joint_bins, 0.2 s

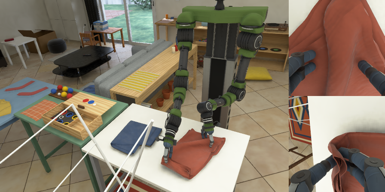R joints -17 39 44 -24 -16 -154, 821 -22 849, 46 8 -88, -87 -15 -47, 0, tips 0 -5 145, 12 10 148, -12 11 148. L joints -21 5 99 -36 -84 -118, 516 123 810, 0 0 -100, 73 69 0, 71, tips 0 45 146, 12 -43 147, -12 -43 146. Torso joints 623. Base. Camera 1599 426 1852, -69 -50 -52, -53 84 -9

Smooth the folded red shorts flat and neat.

128 128 128 128 128 128 0 128 128 128 128 128 128 128 128 128 128 128 127 128 129 129 146 128 128 128 128 128 128 128 128 128 128 128 128 128
